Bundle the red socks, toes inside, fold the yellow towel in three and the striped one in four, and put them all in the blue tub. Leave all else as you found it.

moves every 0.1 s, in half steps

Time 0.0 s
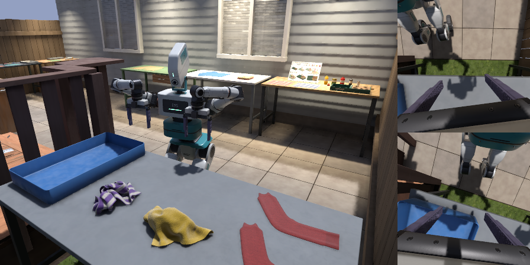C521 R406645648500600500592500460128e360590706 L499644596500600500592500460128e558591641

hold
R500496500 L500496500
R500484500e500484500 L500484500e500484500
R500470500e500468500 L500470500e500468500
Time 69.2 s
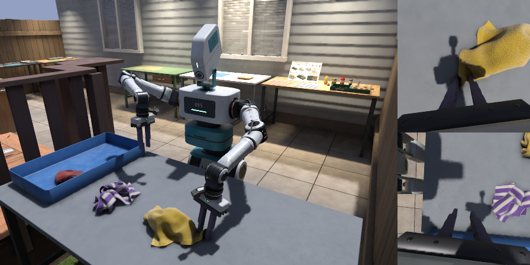C521 R430646568499600495445495417039e396567638 L506682449483599497427490568030e562602510

L497510506501500499490
L497510506501502499490
L498510504501502499490
L506512500500500497494
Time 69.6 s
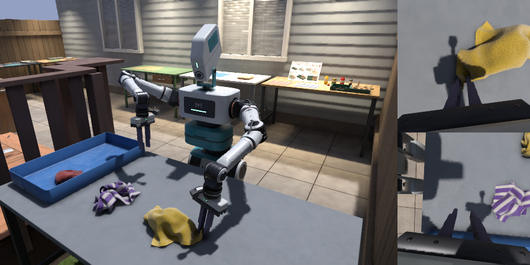C521 R429646569499600495445495417039e396567638 L505682450483598497428489568017e562602510

L504510502501500499492
L506512500500500497495
hold
hold
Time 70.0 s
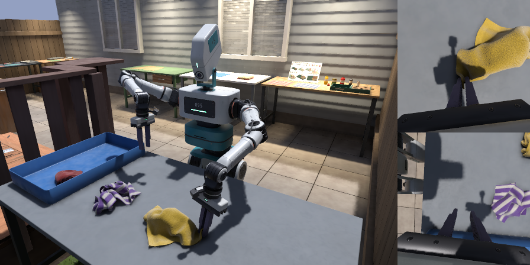C521 R429646568499600495445495417039e396567638 L505682450483598497428489568006e562602510

L506512500500500497495
L506508500
L504492504502502493500
L498470510502506490500
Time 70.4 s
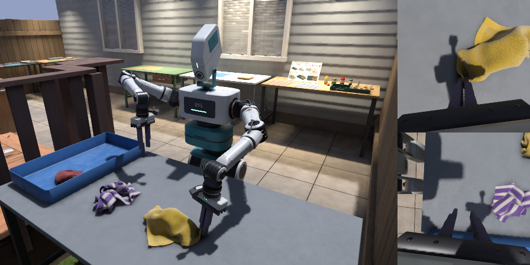C521 R429646568499600495445495417039e396567638 L505681450484599498428490569006e562601510

L491432519502510485490
L483400529499514482500
L477388540498516486500
L472388550497518494500e505432509
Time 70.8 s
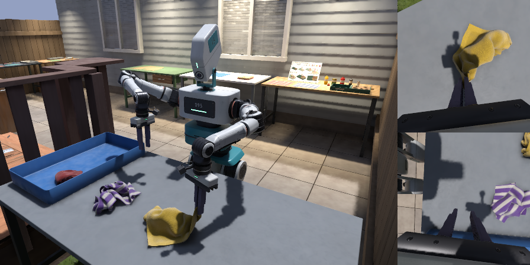C521 R429646568499600495445496417039e396567638 L501659458495600498436498576005e559591510

L466394558493522504500
L460400569488524514500
L457402575487524518500
L457402575485524519500
